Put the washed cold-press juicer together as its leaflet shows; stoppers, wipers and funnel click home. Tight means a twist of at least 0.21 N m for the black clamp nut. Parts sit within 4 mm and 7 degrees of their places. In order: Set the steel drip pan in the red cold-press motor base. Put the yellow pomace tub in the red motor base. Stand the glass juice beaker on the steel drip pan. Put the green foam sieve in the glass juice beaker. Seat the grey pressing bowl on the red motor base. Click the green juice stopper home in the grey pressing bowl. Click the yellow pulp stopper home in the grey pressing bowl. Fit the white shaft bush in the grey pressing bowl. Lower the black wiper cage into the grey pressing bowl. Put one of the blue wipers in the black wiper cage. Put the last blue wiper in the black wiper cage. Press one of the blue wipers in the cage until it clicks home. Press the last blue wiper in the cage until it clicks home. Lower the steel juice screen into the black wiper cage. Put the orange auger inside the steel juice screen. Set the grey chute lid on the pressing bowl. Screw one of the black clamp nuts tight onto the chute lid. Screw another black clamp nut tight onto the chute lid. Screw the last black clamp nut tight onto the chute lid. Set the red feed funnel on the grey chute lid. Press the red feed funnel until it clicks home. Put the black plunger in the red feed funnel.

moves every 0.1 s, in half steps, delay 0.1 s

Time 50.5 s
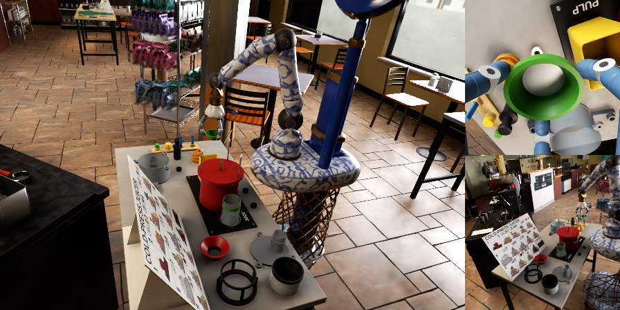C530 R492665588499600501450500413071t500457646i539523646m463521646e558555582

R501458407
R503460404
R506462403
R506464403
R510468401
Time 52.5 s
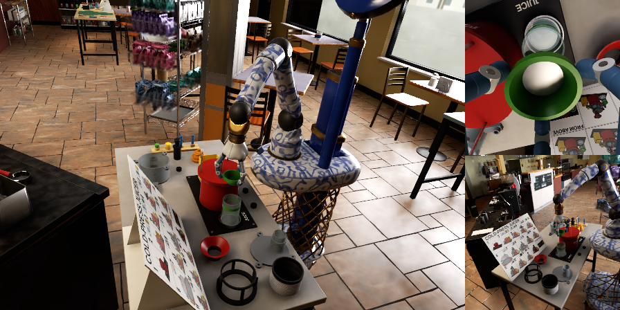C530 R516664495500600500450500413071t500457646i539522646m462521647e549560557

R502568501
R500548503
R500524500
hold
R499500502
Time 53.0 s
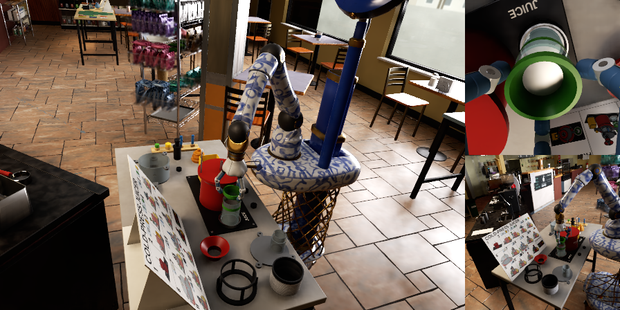C530 R517680495500600500450500413071t500457646i539522646m462521647e543565552

hold
hold
hold
R501508498
R501518498
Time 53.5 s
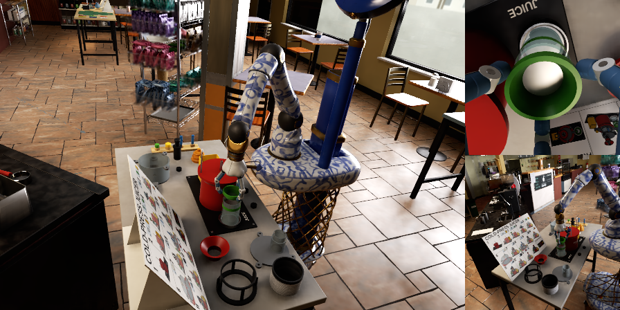C530 R517681495500600499450499413071t500457646i539522646m462521647e543565552

R500522500
R500520500
R502522501
R502522501
R500514500
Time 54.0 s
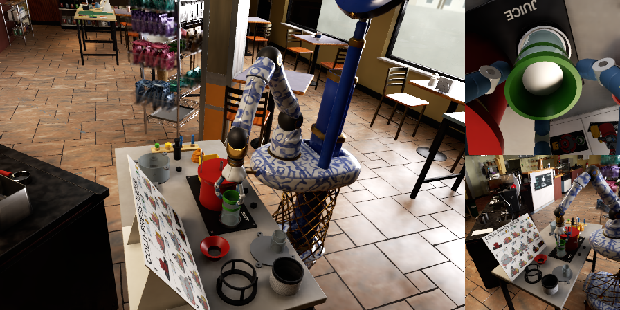C530 R517687495500600500450500413071t500457646i539522646m463521647e540568549

hold
hold
R500498500t500502500i496498500m503498500
R500496500t500501500i498499500m501499500
R500496500t500499500i501500500m499500500
R500492500t500499500i501501500m499501500
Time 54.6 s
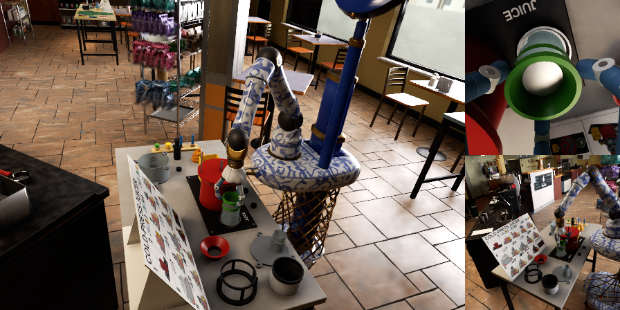C530 R517687495500600500450499413071t500457646i539522646m462521647e540568549

R500474500t500498500i502501500m498501500
R498454499t500497500i502501500m498502500
R490444490500502500500t500494500i505503500m495503500
R476440482500504500500t500489500i509506500m491506500
R458430482500506500500t500485500i513508500m487508500
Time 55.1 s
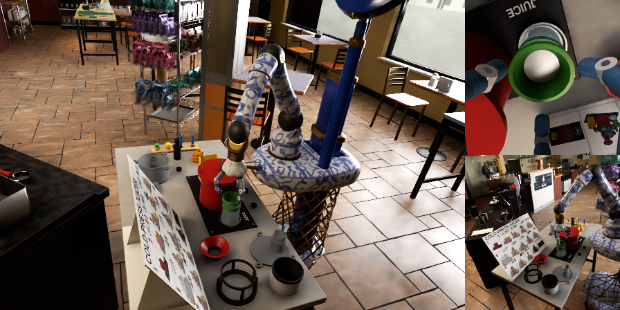C530 R516678494500600499450499414078t500453646i542523646m459523647e543565552

R445418487500508500500t500483500i515509500m485509500
R434418499500510500500t500482500i516509500m484509500
R426426510500512500500t500483500i516510500m484509499
R419434523500514500500t500488501i513508500m486508499
R417444533500516500500t500491500
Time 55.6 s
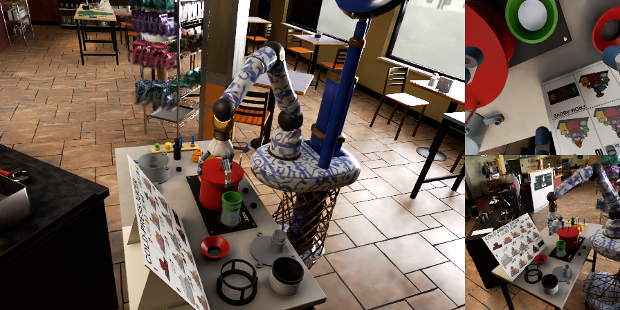C530 R501657493500600499443499418129t500428647i564536647m438536647e543564556

R413454546502520501500t500495500
R411464552502522501500
R413474558500524500500
R414484564500526500500
R416496568502526501500
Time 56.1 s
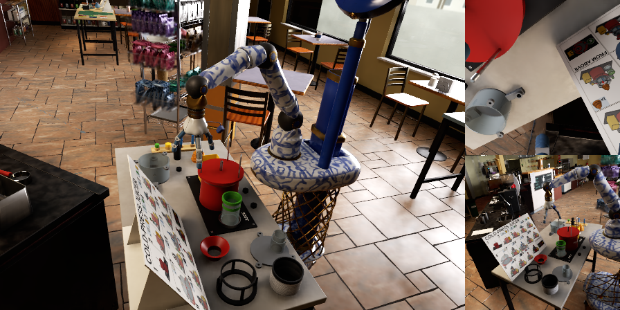C530 R475645507500600499426499432142t500418647i572541647m429541646e534567560

R417506571502526501500
R423518573500526503500
R426526575500526503500
R432536577500524500500
R436546575500522500500
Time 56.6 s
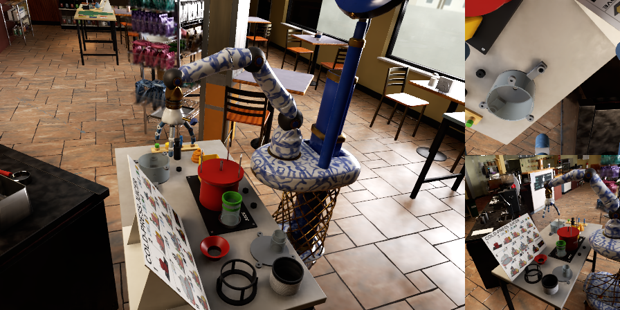C530 R453649527500600500412500453142t500418647i571541647m429541646e523574564

R443552572500520503500
R448558571500518503500
R454566570499516502500
R460574570500514500500
R466578564502512501500
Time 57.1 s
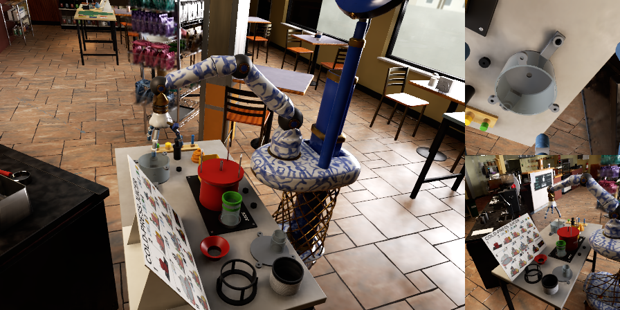C530 R438666547500600499405500469142t500418647i571541647m429541646e513584570

R471578558502510501500e468538527
R478570551502508501500
R485556538
R492538524499502502500
R495526516499502502500
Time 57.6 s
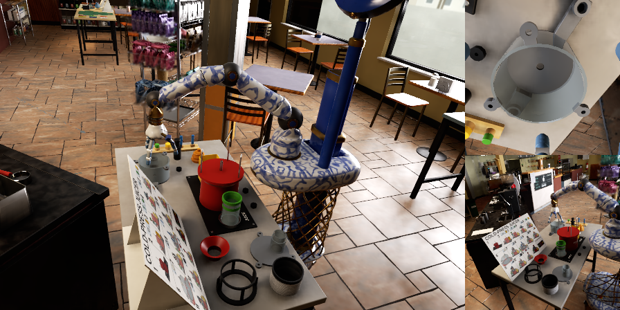C530 R432683560500600500403500475142t500418647i571541647m429541646e506592575

R497512508
hold
hold
R490510510
R480524520
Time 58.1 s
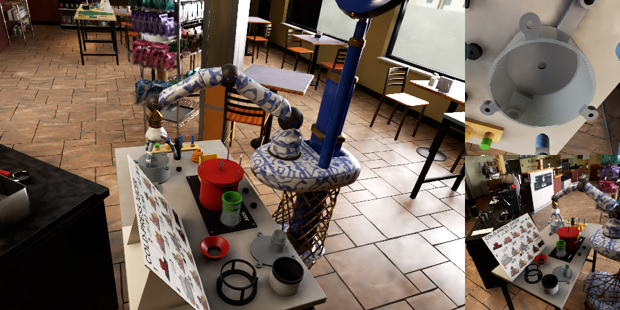C530 R431687562499600500403499476142t500418647i571541647m429541646e505594576

R477532525
R478534524
R487536515
R496532505
R500518500
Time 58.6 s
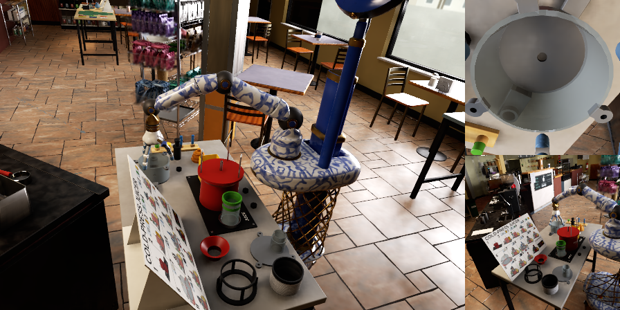C530 R426695567499600500403499476142t500418647i571541647m429541646e501602578

hold
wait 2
R500500500i495497500m505497500
hold
Rm505497500
Rt500502500i499500500m501499500
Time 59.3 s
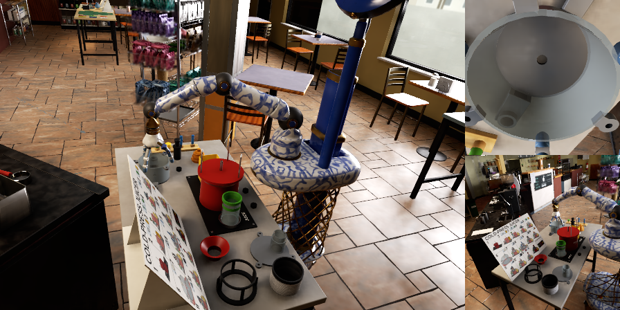C530 R426698567499600500403499476142t500418647i568539647m433538646e500603578

Rt500513504i485492505m516491505
Rt500525506i469482506m531482505
Rt500533506i457475503m543476502
Rt500532505
R500486500
R501464498
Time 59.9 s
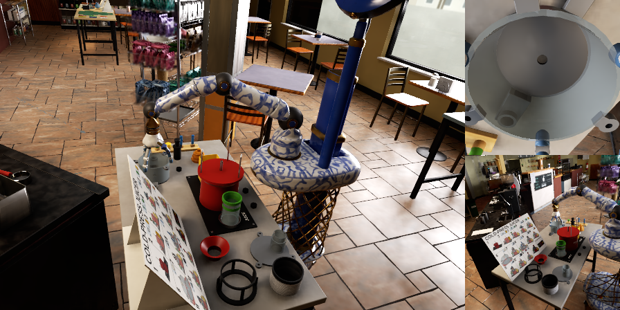C530 R426697567499600500403499476137t500422648i566539648m435538647e500603578

R510434497m542476501
R523410489
R535400483
R544402480
R549406476501498498500
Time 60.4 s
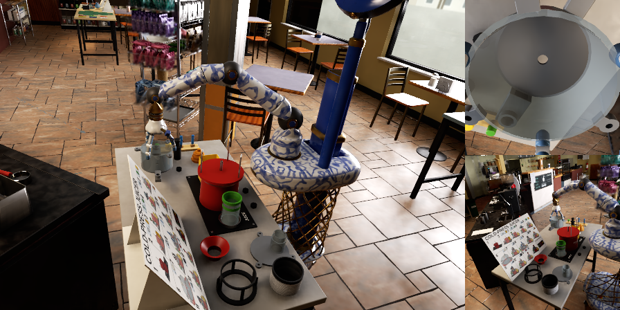C530 R433674564498600500403498476137t500422648i566539647m435538647e510586577

R554408473
R557412472500498500500
R563412471498496499500
R564414470
R565418468501498498500
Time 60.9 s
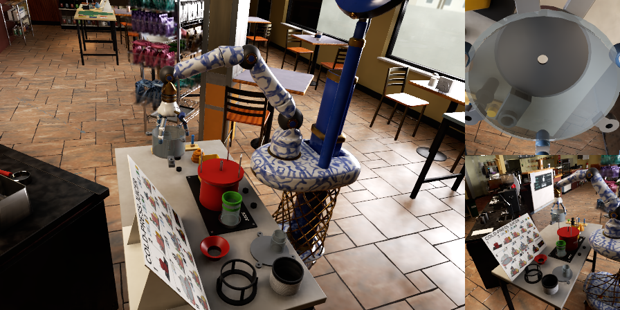C530 R447653557498600500404498474137t500422648i566539647m435538647e523572576

R568420468501496498500
R571422467t500529504m543477501
R572426466500496497500
R576428463
R577434462501496498500
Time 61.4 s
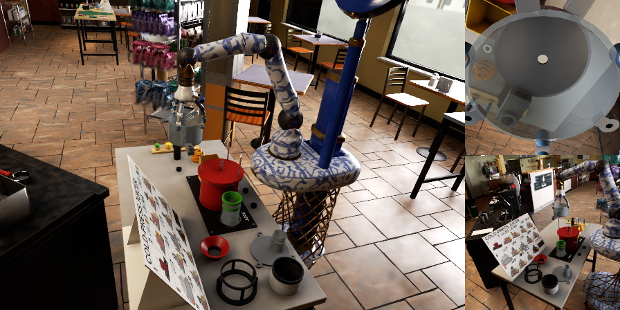C530 R466632548499600500404499471137t500422648i566539647m435538647e542560574

R581440460500496500500
R588450457498496499500
R590462457500496497500
R589488456500496497500
R584522459500496497500
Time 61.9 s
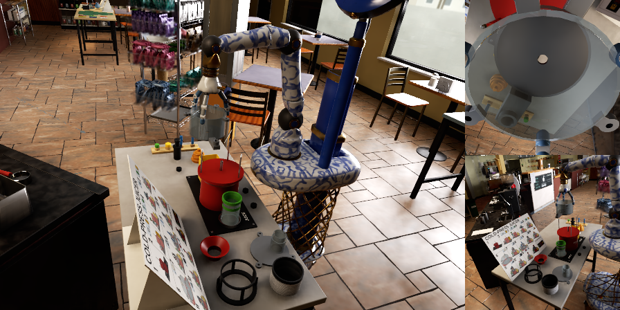C530 R490620537499600499405499467137t500422648i566539647m435538647e561554574

R568554468
R548580478
R527588487
R512582494
R506558499500498500500
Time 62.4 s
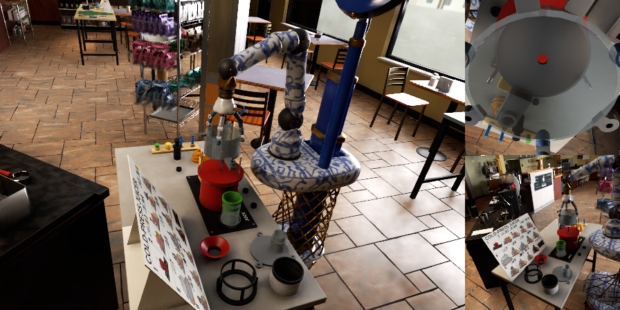C530 R504639530500600499406500466137t500422648i566539647m435538647e569553574

R503522500
hold
hold
R499498502
R499504502i457476503m543478501
R502516501
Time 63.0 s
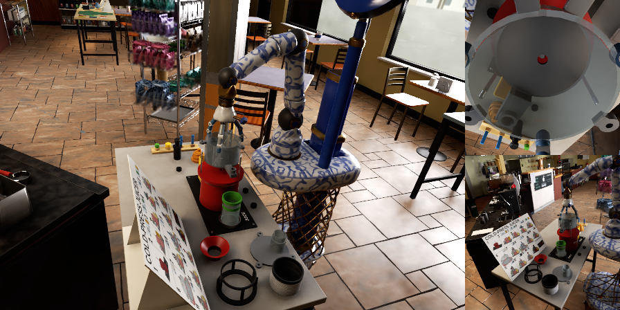C530 R504644530500600499406499465137t500422648i566539647m435538647e567553573

R502524501502500501500
R500528500
R500528500
R500528500
R500530500
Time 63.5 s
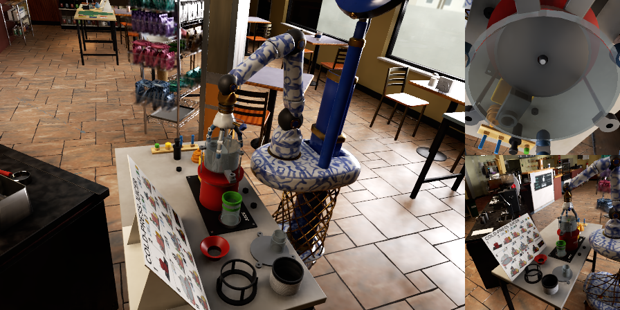C530 R504652530499600500406499465137t500423648i566539647m435538647e564554572

R502534501
R502526501
R500510500
hold
R500500500500500500500
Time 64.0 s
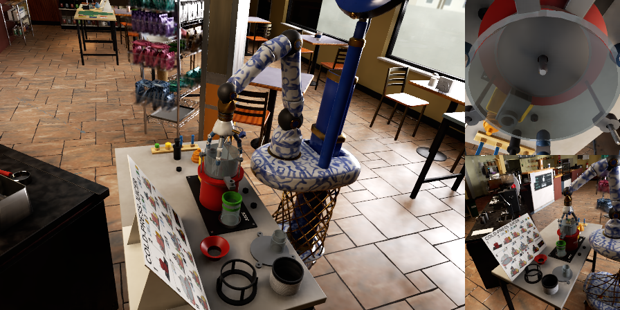C530 R504658530499600500406499465137t500423648i566539647m435538647e561554572

hold
R500502500t500514504i478488505m522489504
R500500500t500499500i500500501m500500501
R500498500i501500500m499500500
R500496500t500499500i501500500m499500500
R500488500t500499500m499500500
R500472500i499500501
R500462500i499500501
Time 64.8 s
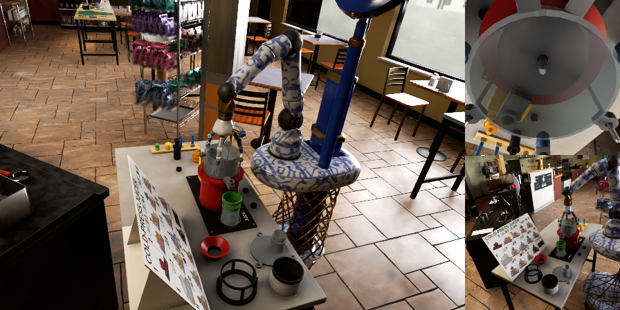C530 R504657530499600500406499465142t500420647i569541647m433540647e562554572

R500462500
R500474500t500499500i501500500m498501500
R499488502i502500499m497501500
hold
R500500500
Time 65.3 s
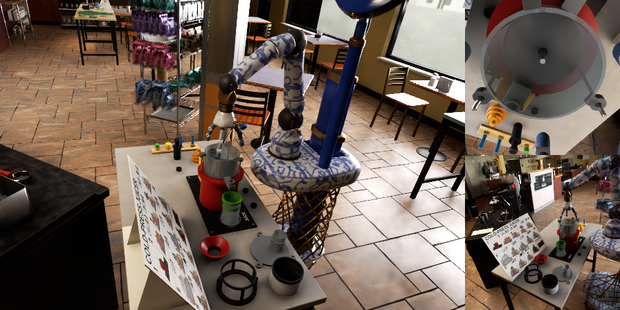C530 R504649530499600500406499465142t500418647i569541647m430541647e565553573

hold
R496490505t500505500i496498500m505497500
R488472513500498500500t500511500i491495500m510494500
R472466532500496500500t500511500i490494500m509494500
R450476555500494503500t500509499i491495499m509495499
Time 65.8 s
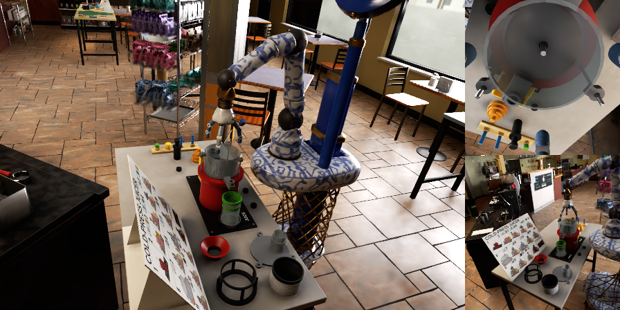C530 R502645532499600500407499464131t500426647i564537647m437537647e566553573

R436492572500492503500t500506499i491495499m509495499
R431506578502488501500t500505500i491494500m509495500
R429516577503488502500t500506500i490494500m510494500
R430524576502488504500t500507500i489494500m511494500
R432528577502486504500t500508500i490494500m510494500
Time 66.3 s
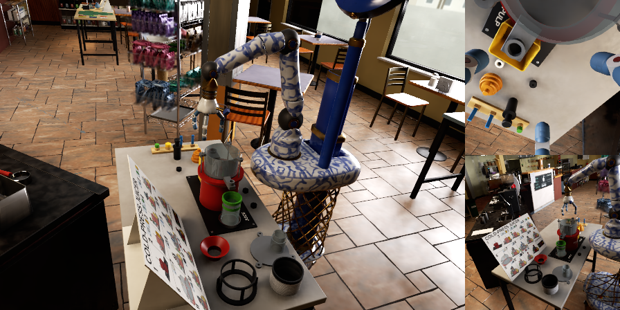C530 R484646552497600500410498456103t500437647i550528647m450529647e559554575

R432532577502484504500t500508500i490494500m510494500
R432536574502484504500t500508500i490494500m510494500e445520522
R433538575502486504500t500508500i490494500m510494500
R433540575502486504500t500509500i490494500m510494500
R433540572504484505500t500510500i490494500m510494500
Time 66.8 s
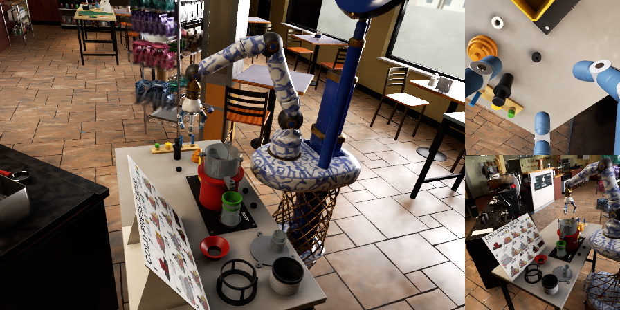C530 R465655573495600501418497443072t500449647i535520647m465520647e544559580

R434544571503484507500t500512500i495498500m505497500
R436546572501484506500t500512500i496498500m505498500
R437548570502486504500t500513500
R435550569504486505500t500511497i484491495m516491495
R436552568504486505500t500502500i499499500m501499500
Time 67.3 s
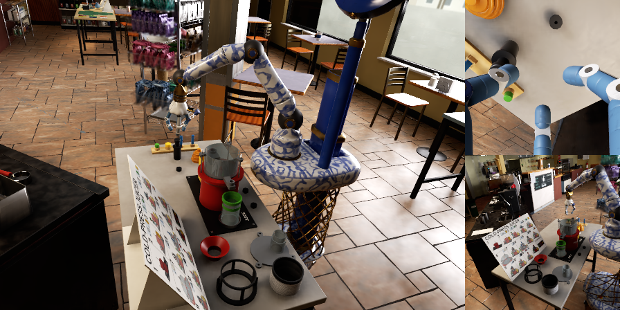C530 R447668593492600502427496432047t500467647i527516647m474515647e528569588

R439554567502486504500t500501500
R440556565502488504500
R439560564502490504500
R439562564502490504500
R440564563502490504500
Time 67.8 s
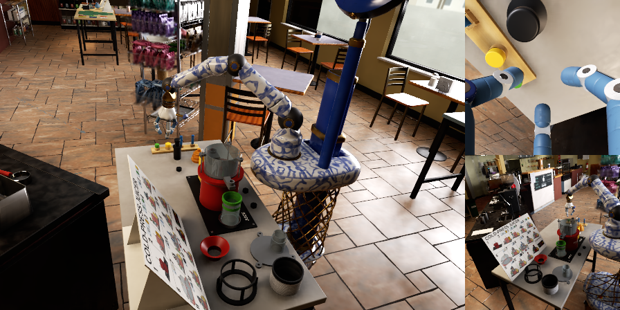C530 R431683612490599503436496424043t500470646i526515647m475515647e512587598

R446562557502492504500
R452558549502494504500
R463548537502496504500
R472534524
R485518511
